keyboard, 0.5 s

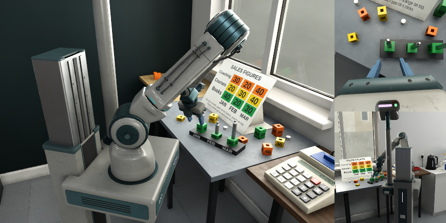R 131 551 1057, 26 90 36, 80 1 -61, 52. Base. Camera 1414, 0 43 90, 100 0 0

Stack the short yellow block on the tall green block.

> a44 f26 w112 k1 q6
